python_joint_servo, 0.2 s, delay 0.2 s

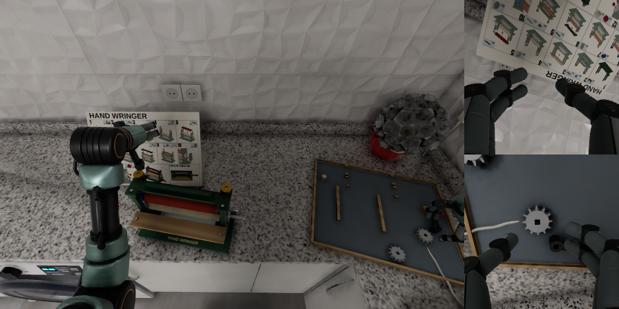R joints 13 55 58 54 -84 -16, 414 -660 84, 0 1 -100, 98 -18 0, 56, tips 0 -37 146, 12 36 147, -12 36 146. L joints 15 2 126 -3 -89 -69, 591 260 323, 78 8 -62, -27 94 -21, 34, tips 0 26 145, 12 -25 147, -12 -25 147. Torso joints 898. Base. Head 0 49. Camera 134 -4 757, 66 0 -75, 0 -100 0
right.servo_j([0.224, 0.959, 1.009, 0.937, -1.458, -0.272])
right.gripper.move(0.056)
right.move_thumb(0.000, -0.037, 0.146)
right.move_index(0.012, 0.036, 0.147)
right.move_middle(-0.012, 0.036, 0.146)
left.servo_j([0.254, 0.038, 2.197, -0.051, -1.550, -1.203])
left.gripper.move(0.034)
left.move_thumb(0.000, 0.026, 0.145)
left.move_index(0.012, -0.025, 0.147)
left.move_middle(-0.012, -0.025, 0.147)
torso.move(0.898)
base.move(0.000, 0.000, 0.000)
head.move(0.000, 0.850)

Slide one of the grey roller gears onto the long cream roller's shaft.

right.servo_j([0.219, 0.947, 0.996, 0.929, -1.440, -0.280])
right.gripper.move(0.057)
right.move_thumb(0.000, -0.038, 0.146)
right.move_middle(-0.012, 0.035, 0.146)
left.servo_j([0.254, 0.036, 2.195, -0.054, -1.550, -1.205])
head.move(-0.002, 0.850)
